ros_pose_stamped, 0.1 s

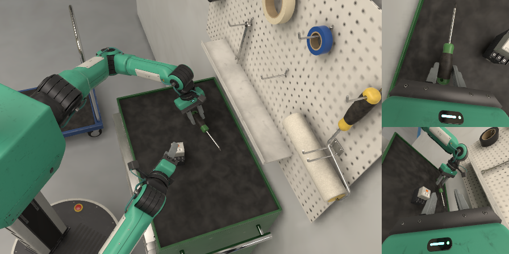R 441 307 203, -18 95 -25, 34 30 89, 46. L 428 559 72, 40 -3 -92, -52 -83 -20, 34. Camera 706 -203 1168, -21 53 -82, 90 44 5
right_pose: {position: {x: 0.4409, y: 0.3069, z: 0.2026}, orientation: {x: -0.084, y: -0.786, z: -0.587, w: 0.176}}
right_gripper: {position: 0.0457}
left_pose: {position: {x: 0.4279, y: 0.5586, z: 0.0722}, orientation: {x: -0.936, y: 0.285, z: -0.201, w: 0.044}}
left_gripper: {position: 0.0335}

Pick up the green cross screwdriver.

right_pose: {position: {x: 0.4409, y: 0.3067, z: 0.2025}, orientation: {x: -0.084, y: -0.786, z: -0.587, w: 0.176}}
left_pose: {position: {x: 0.4017, y: 0.5255, z: 0.1012}, orientation: {x: -0.949, y: 0.254, z: -0.186, w: 0.033}}
left_gripper: {position: 0.0239}
